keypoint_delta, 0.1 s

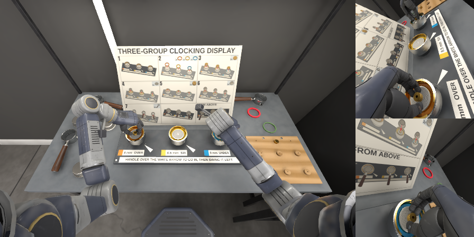R 201 592 365, 0 100 -1, 71 1 70, 18, tips 14 29 124, 23 63 125, 6 61 125, -10 42 56, -22 42 51. L -201 593 365, 0 100 0, -93 0 -36, 17, tips 14 -30 124, 24 -63 126, 6 -62 125, -10 -43 56, -22 -42 51. Base. Head 0 53. Camera 659, 0 80 60, 100 0 0

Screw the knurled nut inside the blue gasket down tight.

R500500499510500484489500517t501496500i500502500m500506500r500500503l500498502 L500500499502501481500501518t500504500i499495499m500494499r500501503l500501504 B500500500
